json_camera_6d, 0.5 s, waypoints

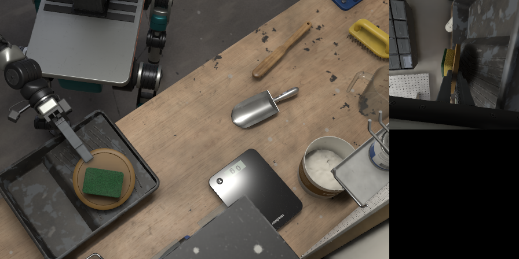R -274 71 1339, 62 79 -4, -11 14 98, 12. Camera 1367, 7 -40 -92
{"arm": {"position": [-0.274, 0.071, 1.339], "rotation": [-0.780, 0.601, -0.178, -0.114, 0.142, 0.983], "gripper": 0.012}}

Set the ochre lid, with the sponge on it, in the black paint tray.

{"arm": {"position": [-0.276, 0.075, 1.346], "rotation": [-0.784, 0.600, -0.161, -0.125, 0.102, 0.987], "gripper": 0.000}}
